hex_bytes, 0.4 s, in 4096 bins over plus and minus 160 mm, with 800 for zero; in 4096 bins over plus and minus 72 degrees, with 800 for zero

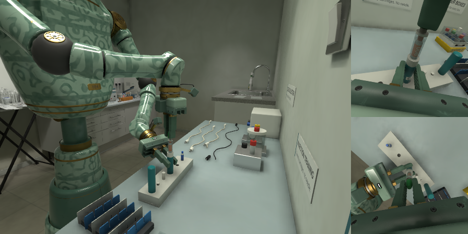R -16 194 582, 0 100 0, 59 0 -81, 14. L -13 295 581, 63 34 -70, -75 0 -66, 21. Base. Camera 365, 0 23 97, 100 -1 0

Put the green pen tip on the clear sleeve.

800805809800800800E4B800800800800800800D92800800800
